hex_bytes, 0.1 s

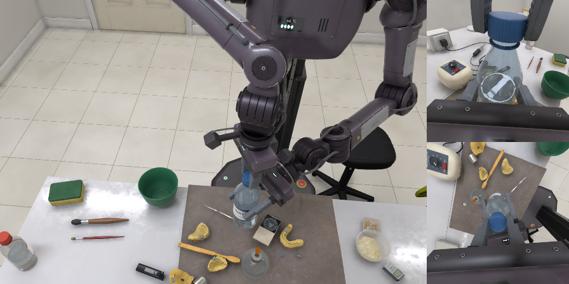R 80 621 451, 0 100 0, -33 0 94, 30. L 64 724 441, -81 35 -48, -51 1 86, 57. Camera 913, 0 75 66, 100 0 0

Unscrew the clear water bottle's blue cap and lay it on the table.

8008008007FD7FC56EC94800800800800800800866
